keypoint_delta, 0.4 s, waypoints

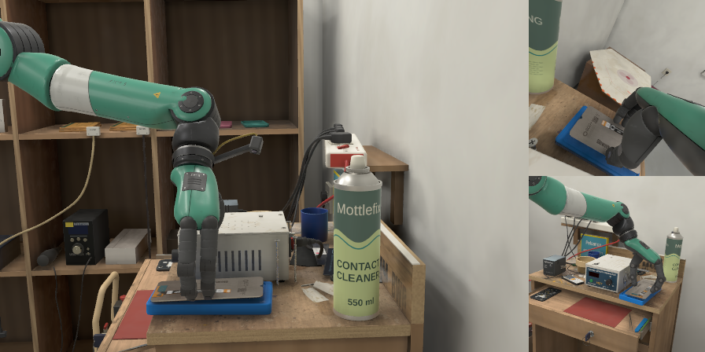R -94 294 792, 0 100 1, -2 1 -100, 54, tips 21 19 153, 30 91 154, 6 96 155. Camera 340, 0 18 98, 100 2 0

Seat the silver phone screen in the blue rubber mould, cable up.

R500499507502500487499501517t501511499i500495499m500496499
